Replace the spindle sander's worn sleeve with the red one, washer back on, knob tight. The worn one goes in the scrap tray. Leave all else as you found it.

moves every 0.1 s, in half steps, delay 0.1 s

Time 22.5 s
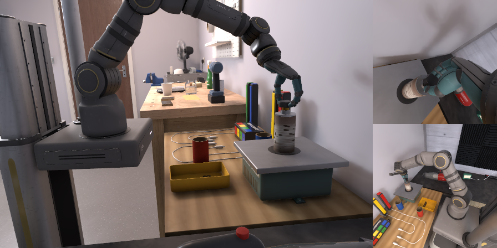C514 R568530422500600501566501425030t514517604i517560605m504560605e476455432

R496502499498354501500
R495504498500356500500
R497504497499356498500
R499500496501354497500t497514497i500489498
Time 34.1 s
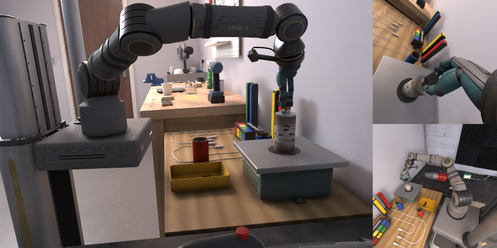C514 R567530421500600500551500586034t515518604i518564605m503565605e478481396

R501498502500622500500t499493500i500505500m500505500
R501502504500640500500t498494500i500505500m500503500
R501504504502644499500
R503502501502644499500t499498500i500501500
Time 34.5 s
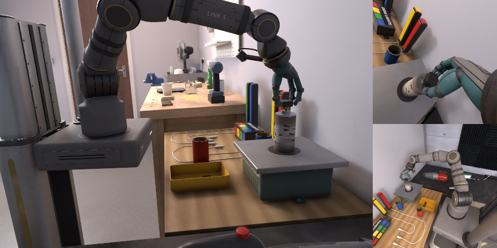C514 R567531422498600499595502531045t513511604i518569605m503568605e469463405

R504496499501642497500i500499500
R505488496501642496500
R506484498498644494500m501500501
R507488496498646494500e549516576
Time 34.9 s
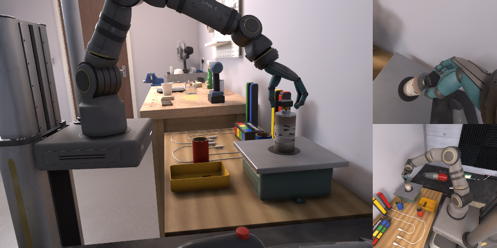C514 R568531422498600502589503454045t513511604i518569605m503569605e471453429

R508492497497648497500
R505496496496650499500
R502498499496638501500t500505500i500495500m500495500
R501500502496612501500t500510500i500490500m500490500
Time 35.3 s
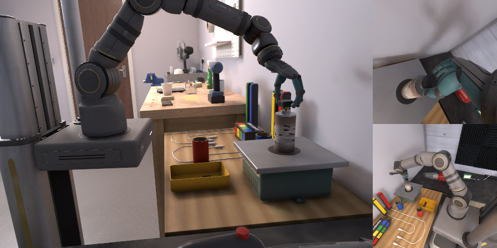C514 R569529420501600501519501402042t512512605i518566605m504566606e483461437

R499502503499578503500t500502500i500499500m500500499
R498502501499544503500t501505499i500500499m500501499
Rt502511498i500498499m500501499
R500502500t502516497i500493499m500497499
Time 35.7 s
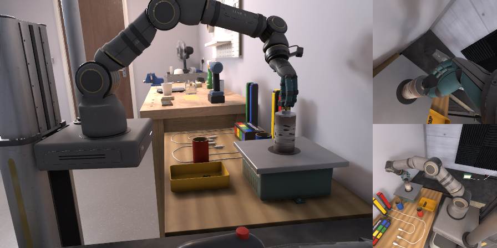C514 R568530421500600501493501400037t511514604i518563605m504565605e490468439

hold
Rt503516497i500492499m500495499
Rt503516497m500495500
R501500496500486500500i499492499
R501502496500466500500t504517497
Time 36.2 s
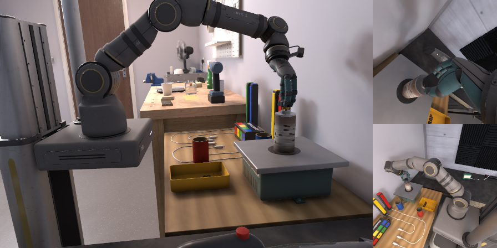C514 R568530421500600500492500400031t511516604i518560605m504561604e490468440

R501500497500430500500
R501502497500394500500t503517496m500498499
R502502499500368500500t502518496
R500502500498356501500e416440453
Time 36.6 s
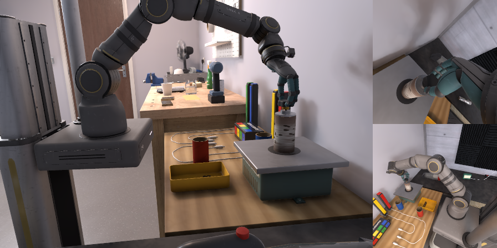C514 R568529421501600501532501405031t512516604i517560605m504560604e481459437

R498502501498352501500
R498502501498354501500
R498504501500356500500t500517496
R497504499499360498500t499515497i500491498
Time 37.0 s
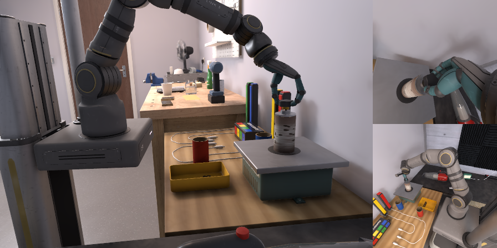C514 R568530422499600501590501457031t514518604i517562605m503561604e470453427

R499504498499360498500e488566341
R499500498501356497500
R501498496503352497500
R500498494503350497500
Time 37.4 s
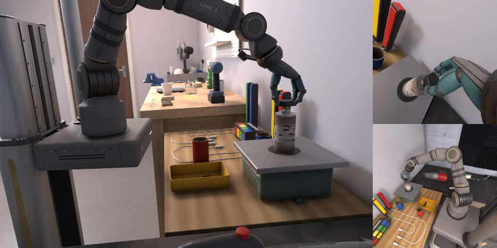C514 R568530422498600499594502533031t512519604i517562605m503562604e470466402

R498500494503364497500t500507499i500495499m500498500
R499500496504392499500t499500500i499500500m500500499
Rt500499500i500501500m500501500
R499502498503486501500t500498500i500501500m500501500
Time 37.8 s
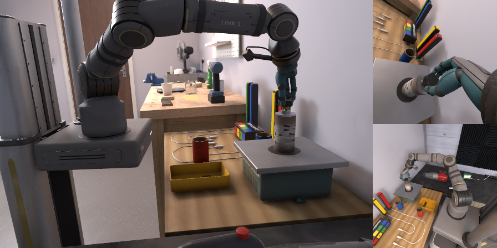C514 R568529421500600500550500587033t512518604i517564605m503563604e480482397

R498500501502540499500t500498500i500501500m500502500
R500500500500590500500t500497500i500502500m500503500
R501498502500624500500t500494500i500505500m500506500
R501502502500640500500m500504501
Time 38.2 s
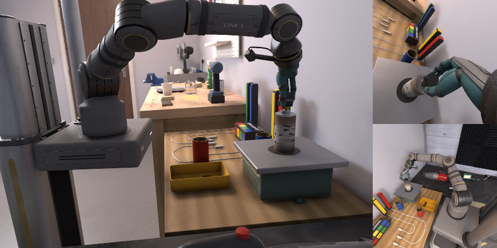C514 R568529421499600500575501566040t512514604i517567605m503566604e473473397

R501504502500644500500t501496500i501502500m500502501
R500502500501644497500
R504496499501642497500
R506488498501642496500e515460636
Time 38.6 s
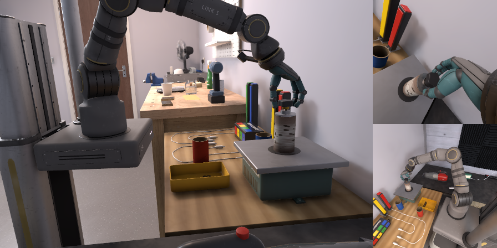C514 R567531422497600500600503502045t513511604i518569605m503569605e469455420

R508484497499642496500e531490603
R507488496497646497500e551516575
R507492496495648498500
R505496496496650499500
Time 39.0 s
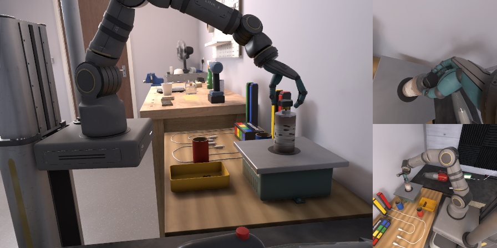C514 R568530421499600502571503430045t513511604i518569605m503569605e476455434

R504498499496638499500t500505500i500495500m500495500
R501500502496612501500t500511500i500490500m500490500
R499502503496572501500t500503500i500499500m501500500
R498502501498522501500t502506499i499500499m500502499
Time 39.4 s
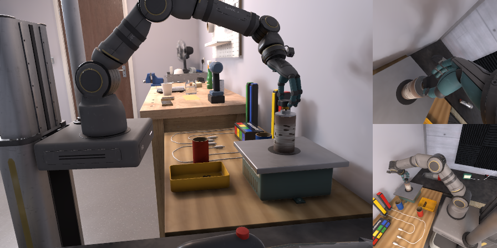C514 R569529421501600501506501400036t511514605i518562605m503562605e488466439

R500502500498470501500t502511498i499498499m500501499
R500502500501418502500t503515497i500493499m500497499
R500500500500382500500
R497500499500360500500t501516497i500492499m500495499
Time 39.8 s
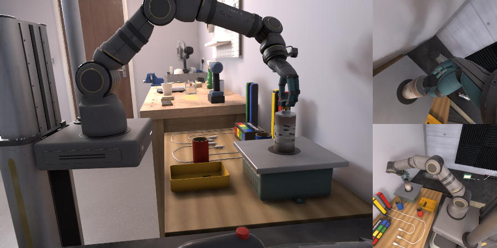C514 R569530422500600501523501403032t513517604i518561604m503563604e483460438

R495500498498354501500t499516497m500495500e419446448
R493500498498356501500t497516497
R494502496498360501500i500493499
R494504496497362499500t496514497m500496499
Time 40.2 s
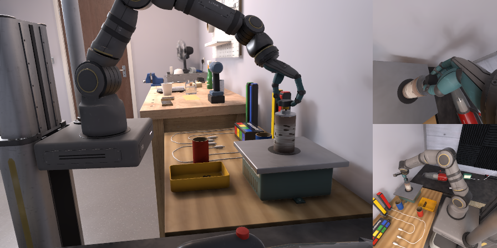C514 R568530422499600501586502448029t516519604i518560605m503562605e471453429

R496504493499362498500t495513496i499491498
R497502492501360497500t495513497i499491498e495578337
R499498492501356497500e511614335
R501496489503352497500e536636365
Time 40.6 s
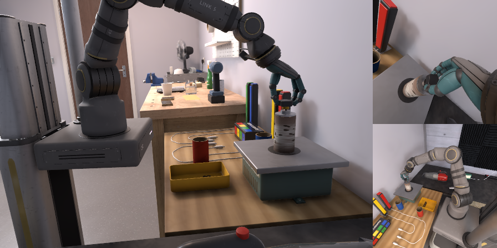C514 R567530423498600499597502522029t514520604i518560605m503563605e469462407

R500498487503354497500
R502500489505376496500
R501500491503406497500
R502500493504442499500
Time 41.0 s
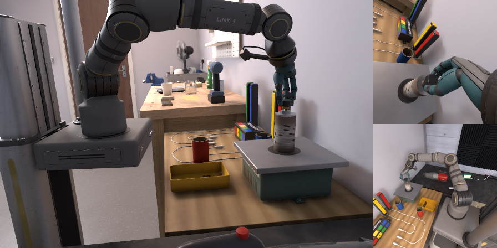C514 R567529422500600500555501583029t514519604i518560605m503562605e478480397

R502500493502470499500t495513496m501494498
hold
hold
hold
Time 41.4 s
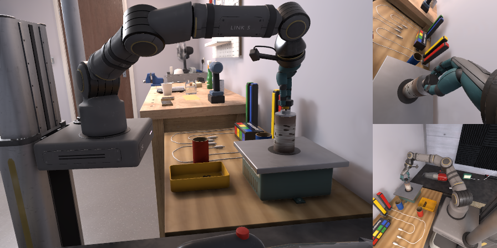C514 R567529422500600501539500592029t513520604i518560605m504563605e481483398

R504490494
R505478496
R503462497499502498500
R498450501
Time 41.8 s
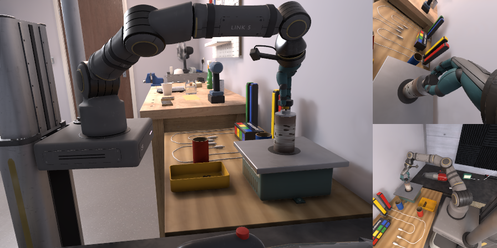C514 R567529422499600500539500592030t513520604i518561605m504563605e482483398

R482454515
R460480533500502500500t504510498i500494499m499495500
R439514550t504506499i500496499m499496500
R437532551501504502500t502490504i500505502m499501502
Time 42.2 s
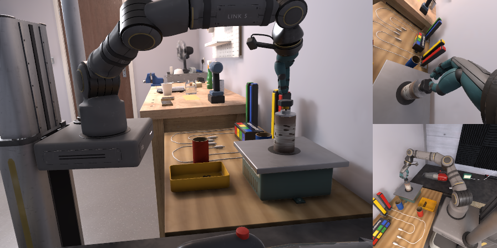C514 R564523424500600500540500591008t512533601i517551603m504556604e476477397

R455528536
R479516518m500502501
hold
hold
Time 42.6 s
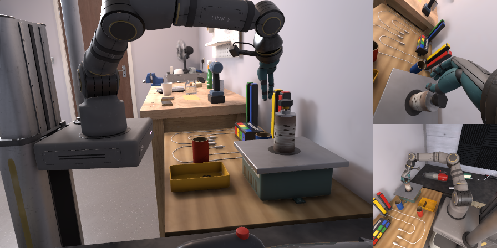C514 R557527430500600500542500591021t512523605i517556605m503557605e471474395

hold
R500496500500508500500t500496500i500503500m500503500
R500494500500518500500t500491500i500509500m500509500
R500490500500532500500t500488500i500511500m500511500
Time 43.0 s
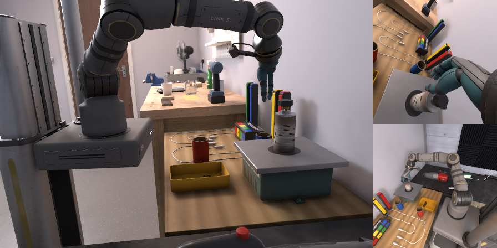C514 R557526430500600500545500589028t512519605i517560605m503560605e470473395

R500490500500542500500
R501488502500548500500
R501488502500550500500
R503488501500552500500
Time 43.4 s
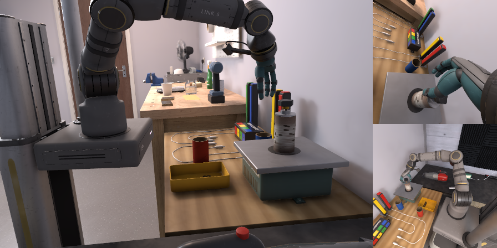C514 R557525431500600500566500575045t512510605i517568605m503568605e465467398

R502490499500552500500
R502492499500552500500
R503494497500552500500
R506494498500552500500
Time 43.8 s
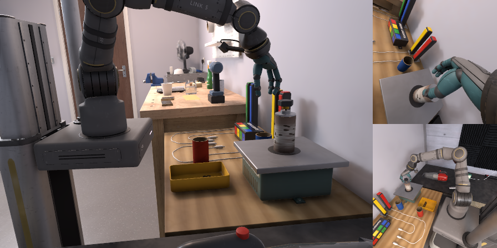C514 R557523430499600500585500553045t512510605i517568605m503568605e461459405

R508494497499552498500
R507496496499552498500
R508498493500552500500
R510498492500550500500
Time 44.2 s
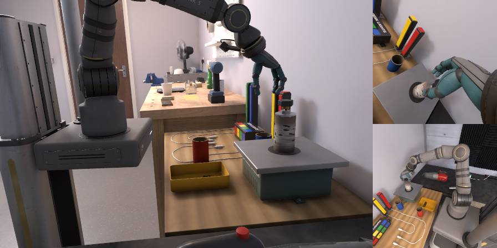C514 R558523430500600500597500526045t512510605i517568605m503568605e459452415

R513498494500550500500
R512498492500552500500
R514496491500552500500
R513496489499552498500
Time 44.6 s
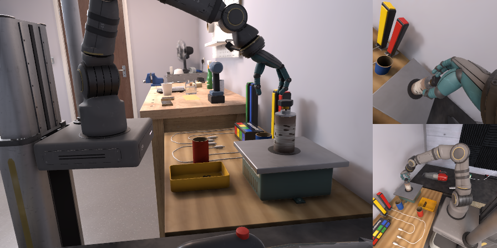C514 R560523428499600501600501494045t512510605i517568605m503568605e460449425

R515496488499552498500
R517498488499552498500
R517498488500552500500
R519498487500552500500
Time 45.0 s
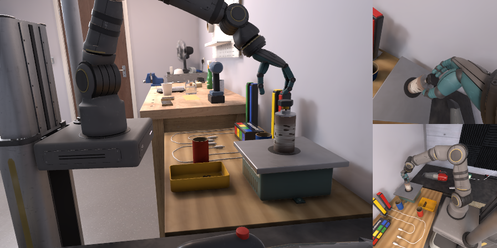C514 R562522427500600500595500469045t512510605i517568605m503568605e463449430

R517498488500554500500
R517498488500554500500
R515498488500552500500
R515500488500552500500
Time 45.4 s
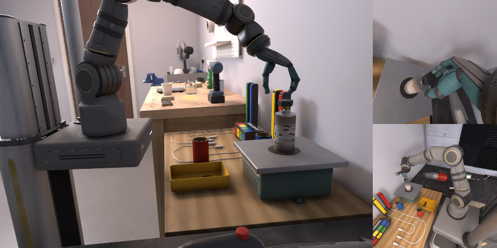C514 R565522425500600501581501442045t512510605i517568605m503568605e468451432

R513500489498552501500
R511500490498552501500e539522503
R511500490498552501500
R510500492499552498500
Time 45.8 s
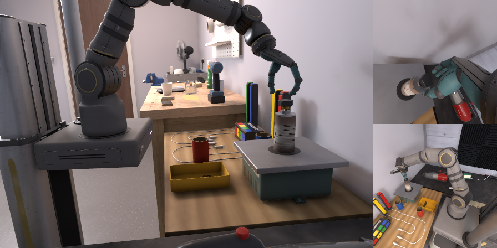C514 R567522423499600500561501421045t512510605i517568605m503568605e474454433

R510500492499550498500
R508500493500544500500
R506500494500534500500
R503500497500522500500
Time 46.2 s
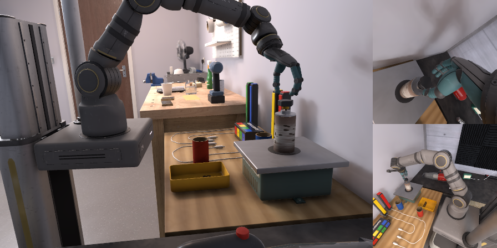C514 R568522422500600500539500408045t512510605i517568605m503568605e480458434

hold
hold
hold
hold
R501514497500494500500
